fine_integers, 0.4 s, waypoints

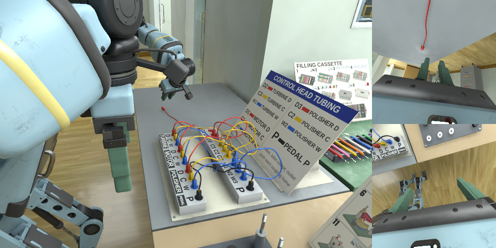R 299 -382 310, 0 0 -100, 0 -100 0, 110. L 465 311 128, -24 60 -76, -93 -37 0, 23. Base. Camera 326 -694 525, 20 86 -47, 98 -22 1
29903,-38160,31037,-31393,8,-12,11000,46478,31088,12806,-21819,14776,7965,2342,0,0,0

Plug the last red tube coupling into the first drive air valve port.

29913,-38148,31092,-31397,11,-19,11000,46534,42432,3943,-18427,14755,9726,2342,3,-6,0
